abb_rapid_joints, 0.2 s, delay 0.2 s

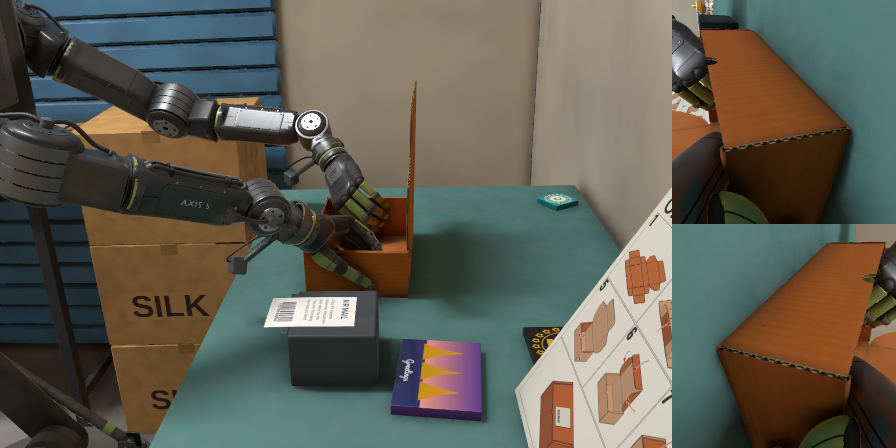R joints 71 18 -99 51 98 -16 -83, 697 -79 808, 74 -11 -67, 4 99 -13, 4, tips 15 35 123, 21 55 125, 4 54 125, -12 53 121, -28 52 109. L joints 52 16 -35 40 82 -49 -125, 703 155 810, 73 -3 -68, 10 99 6, 8, tips 14 -33 124, 21 -55 124, 4 -57 124, -12 -54 121, -27 -57 109. Torso joints 418. Base. Camera 759 -1042 1297, -10 92 -38, 99 9 -5
T_ROB_R: MoveAbsJ [71.3,18.4,-98.7,51.4,97.9,-15.8,-83.0], vmax, fine, tool0;
T_ROB_R: g_MoveTo 3.8;
T_ROB_R: Set_thumb [15.4,35.4,122.7];
T_ROB_R: Set_index [21.2,54.9,124.9];
T_ROB_R: Set_middle [3.8,53.6,125.2];
T_ROB_R: Set_ring [-12.4,52.6,121.2];
T_ROB_R: Set_little [-27.9,52.0,109.2];
T_ROB_L: MoveAbsJ [52.4,15.8,-34.8,40.3,82.0,-48.9,-124.6], vmax, fine, tool0;
T_ROB_L: g_MoveTo 7.8;
T_ROB_L: Set_thumb [13.6,-33.2,123.8];
T_ROB_L: Set_index [20.7,-55.4,124.2];
T_ROB_L: Set_middle [4.3,-56.6,123.7];
T_ROB_L: Set_ring [-12.3,-54.1,121.4];
T_ROB_L: Set_little [-27.2,-56.5,108.8];
Set_torso [417.6];
Set_base [0.0,0.0,0.0];

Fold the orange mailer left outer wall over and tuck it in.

T_ROB_R: MoveAbsJ [70.2,18.3,-98.1,50.6,98.2,-15.3,-84.8], vmax, fine, tool0;
T_ROB_R: g_MoveTo 0.0;
T_ROB_R: Set_thumb [18.5,60.3,111.8];
T_ROB_R: Set_index [19.5,40.6,118.2];
T_ROB_R: Set_middle [4.8,45.5,121.3];
T_ROB_R: Set_ring [-12.3,49.9,119.6];
T_ROB_R: Set_little [-27.7,52.7,109.2];
T_ROB_L: MoveAbsJ [51.6,14.2,-33.1,35.9,84.2,-47.3,-131.8], vmax, fine, tool0;
T_ROB_L: g_MoveTo 0.4;
T_ROB_L: Set_thumb [15.5,-39.7,122.5];
T_ROB_L: Set_index [20.7,-54.5,123.9];
T_ROB_L: Set_middle [4.3,-56.8,123.8];
T_ROB_L: Set_ring [-12.3,-54.6,121.3];
T_ROB_L: Set_little [-27.2,-56.4,108.8];
Set_base [0.0,-0.1,0.0];
